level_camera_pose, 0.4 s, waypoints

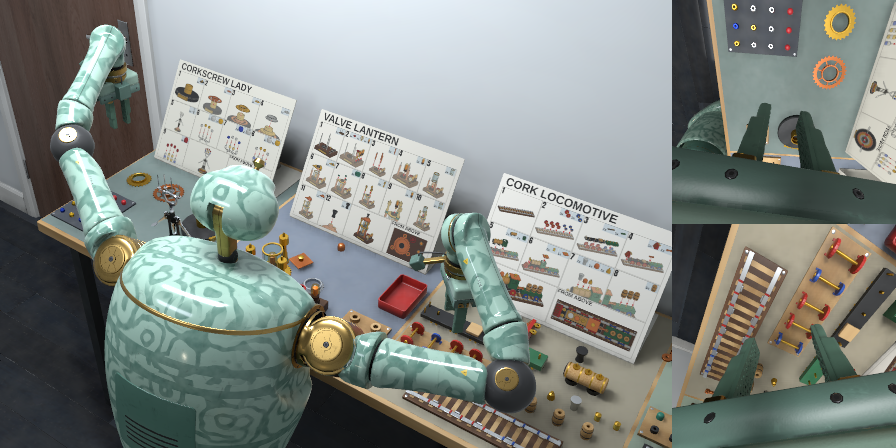R 260 1113 1166, 0 100 0, -13 0 99, 54. L -521 1014 1748, -1 100 -1, 68 1 73, 28. Base. Camera 1299, 1 60 80, 100 -2 0
R565778541500600500487500599054 L370754687499600499568501573028 B500500500

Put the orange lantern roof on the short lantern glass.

R565778542500600500488500599054 B517391532
